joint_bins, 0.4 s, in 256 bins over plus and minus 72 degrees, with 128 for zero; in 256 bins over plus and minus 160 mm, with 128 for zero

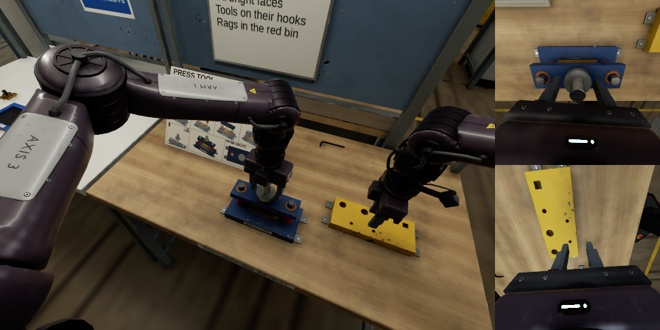R joints 112 45 -128 102 -65 10 67, 484 -250 132, 0 0 -100, -98 22 0, 33. L joints 99 13 -111 83 -73 11 142, 510 32 137, 0 0 -100, -31 -95 0, 64. Torso joints 798. Base. Camera 134 13 666, 65 12 -75, 18 -98 0

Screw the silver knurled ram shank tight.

128 128 128 128 128 128 128 77 127 128 129 128 128 128 131 63 128 128 128 128
